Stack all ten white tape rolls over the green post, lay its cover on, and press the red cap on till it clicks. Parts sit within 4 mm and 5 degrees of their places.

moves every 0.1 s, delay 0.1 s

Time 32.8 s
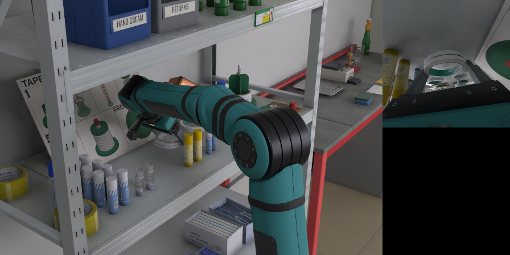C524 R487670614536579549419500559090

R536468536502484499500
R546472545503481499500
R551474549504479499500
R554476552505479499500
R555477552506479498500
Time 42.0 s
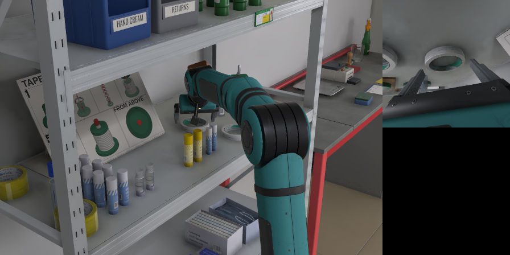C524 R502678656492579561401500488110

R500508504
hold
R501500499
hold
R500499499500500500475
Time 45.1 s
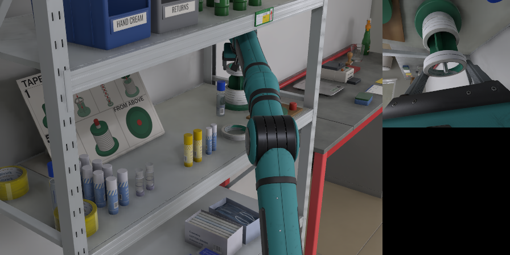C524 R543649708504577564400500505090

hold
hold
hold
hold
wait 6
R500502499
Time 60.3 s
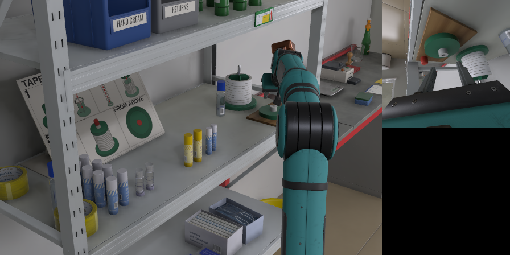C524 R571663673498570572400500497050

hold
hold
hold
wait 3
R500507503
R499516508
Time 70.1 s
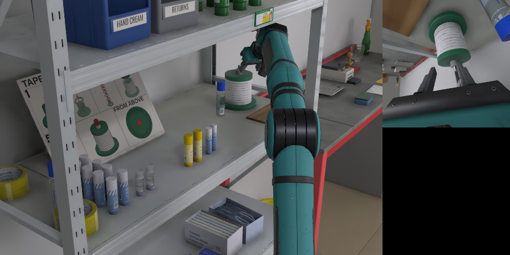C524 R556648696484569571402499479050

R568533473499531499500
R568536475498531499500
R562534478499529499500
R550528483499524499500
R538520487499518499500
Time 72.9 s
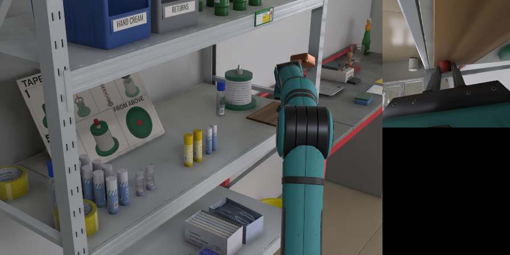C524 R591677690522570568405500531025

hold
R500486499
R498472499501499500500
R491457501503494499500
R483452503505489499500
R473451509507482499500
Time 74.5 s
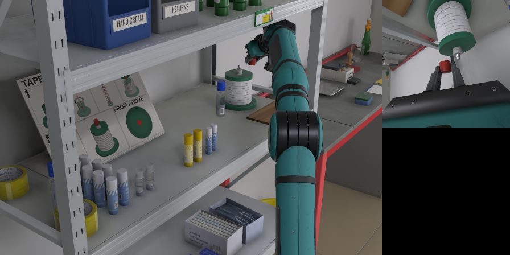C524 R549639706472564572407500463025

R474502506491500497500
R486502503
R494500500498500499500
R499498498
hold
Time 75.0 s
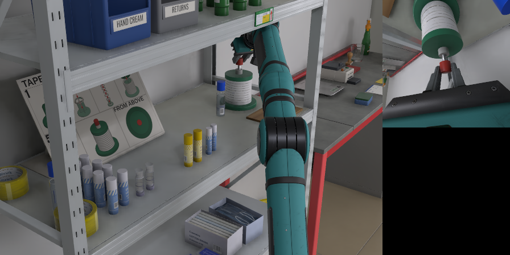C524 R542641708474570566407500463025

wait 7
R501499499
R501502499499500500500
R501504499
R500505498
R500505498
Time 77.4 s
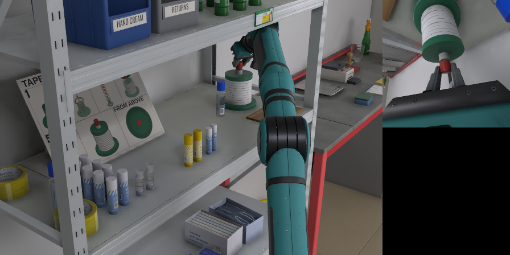C524 R542644708474570566407500463025

R500511501
hold
R500511501
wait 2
R500505500
R500499499
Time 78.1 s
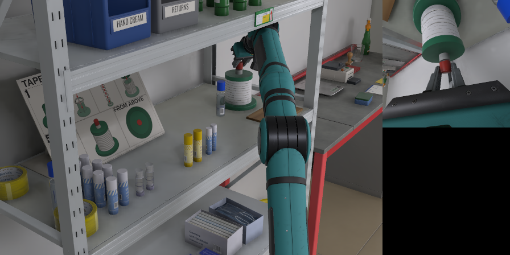C524 R542645708474570567407500463025

R500497498
R500495498
hold
hold
hold
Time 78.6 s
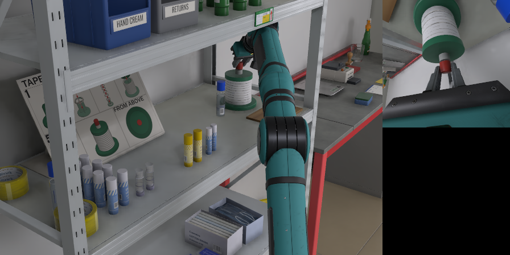C524 R542645708474571565407500463025

hold
hold
R500496498
R500498498501500500517
hold
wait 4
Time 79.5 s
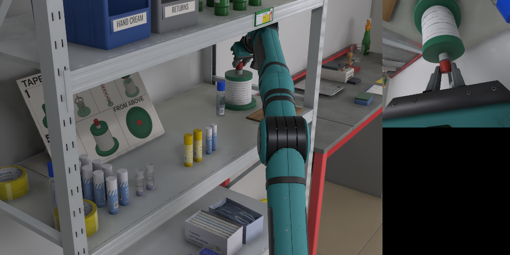C524 R542644708474571566407500463042

hold
hold
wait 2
R506499486
R511501472
R518505454501500501500
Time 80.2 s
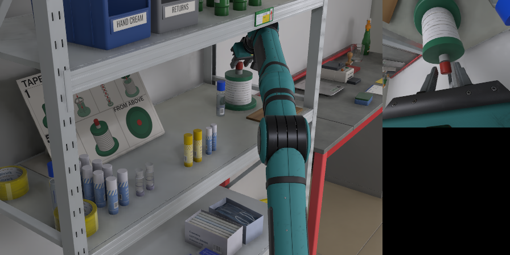C524 R544645704474571566407500463042

R521511445
R522518443500500500500
R520519448
R516517458
R512513469
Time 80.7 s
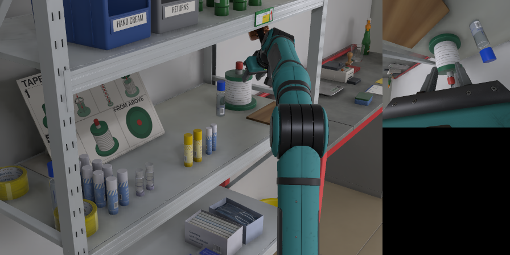C524 R552652682474570566407500463042

R508508482499500500500
hold
R501500497
hold
R500497498
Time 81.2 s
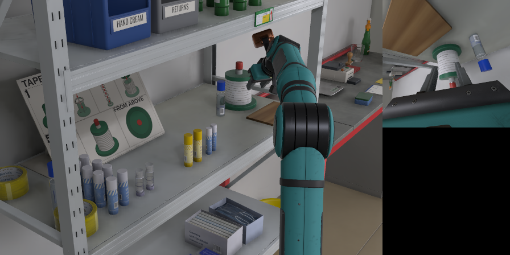C524 R554655678474571566407500463042

hold
hold
hold
hold
hold
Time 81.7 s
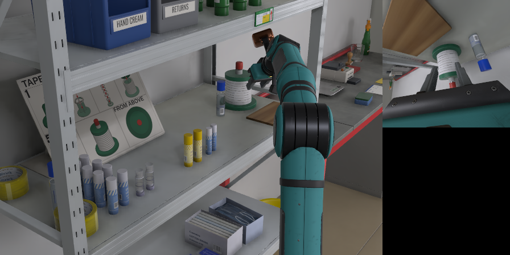C524 R554655678474571566407500463042

hold
hold
hold
hold
hold
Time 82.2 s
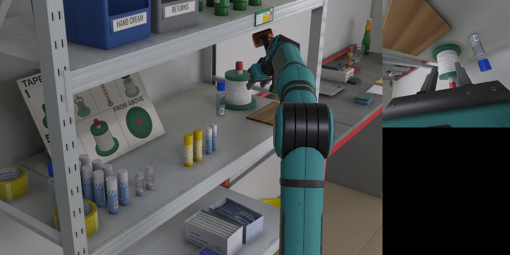C524 R554655678474571566407500463042

done
